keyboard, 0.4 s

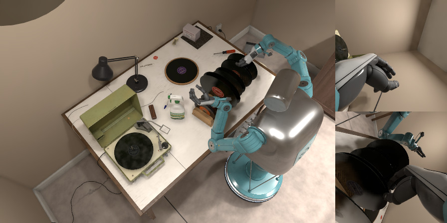R 418 1332 1116, -52 78 34, -59 -4 -81, 21, tips 15 29 124, 21 65 125, 5 65 125. L 99 1166 798, -52 -65 55, 77 -8 64, 18, tips 15 -31 124, 21 -63 125, 4 -63 125. Base. Camera 1609, -4 87 49, 100 5 0

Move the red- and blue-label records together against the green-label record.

R> d1 f16
